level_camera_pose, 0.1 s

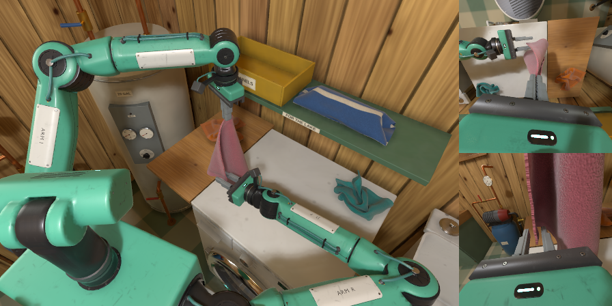R -48 747 547, -75 18 63, 64 1 76, 24. L -23 509 600, 0 100 1, -56 -1 83, 2. Base. Camera 899, -2 75 66, 100 3 0
R488687387425518563564501576024 L494627400500600501444499583002 B500500500

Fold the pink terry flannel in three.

R489687387425518563564501576012 L494627400500600501444499583001
